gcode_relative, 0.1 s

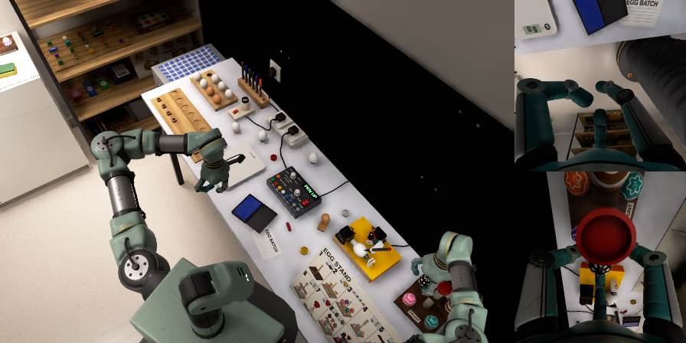R 573 -400 136, 0 0 -100, -71 71 0, 49, tips 0 -33 146, 28 16 146, -29 16 146. L 419 300 267, 0 0 -100, -1 -100 0, 10, tips 0 0 147, 16 -10 109, -16 -10 108. Base. Camera -101 -209 1362, 48 33 -81, 56 -83 0

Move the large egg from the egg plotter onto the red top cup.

T1 G91 G1 X0.0 Y0.0 Z7.0 A0.0 B0.0 C0.0 S49.9
T2 G91 G1 X0.0 Y0.0 Z0.0 A0.0 B0.0 C0.0 S9.8
